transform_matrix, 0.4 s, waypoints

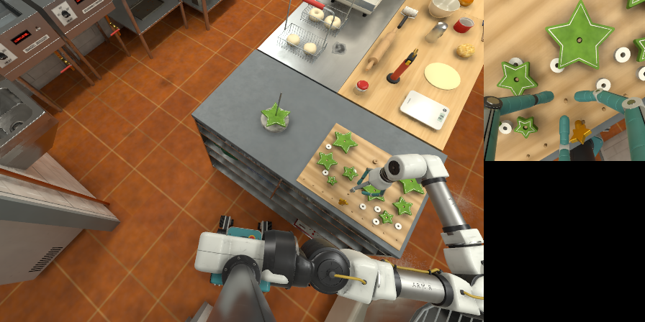R 343 -477 78, 0 1 -100, -100 9 0, 35, tips 0 -24 200, 20 12 199, -21 12 199. Base. Camera 41 -5 1024, 36 6 -93, 14 -99 -1
matrix: -0.088 -0.996 0.003 0.343 -0.996 0.088 0.006 -0.477 -0.006 -0.002 -1.000 0.078; gripper: 0.035; thumb: 0.000 -0.024 0.200; index: 0.020 0.012 0.199; middle: -0.021 0.012 0.199
base: 0.000 0.000 0.000

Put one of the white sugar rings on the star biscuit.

matrix: -0.021 -1.000 0.000 0.279 -1.000 0.021 -0.001 -0.519 0.001 0.000 -1.000 0.056; gripper: 0.036; index: 0.021 0.012 0.199; middle: -0.021 0.013 0.199
